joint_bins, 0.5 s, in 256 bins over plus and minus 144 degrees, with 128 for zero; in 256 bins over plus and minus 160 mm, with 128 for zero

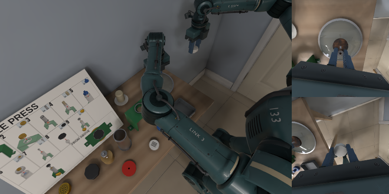R joints 110 39 -103 86 -74 91 -129, 511 -209 916, -1 0 -100, -10 -99 0, 37. L joints 96 4 -95 55 98 -89 34, 565 8 856, 1 -1 -100, -30 -95 1, 18. Torso joints 256. Base. Camera 200 394 1446, 44 -36 -82, -71 -70 -8

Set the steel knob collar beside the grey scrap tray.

128 128 128 128 128 128 128 1 130 139 128 155 128 130 150 0 128 128 128 128
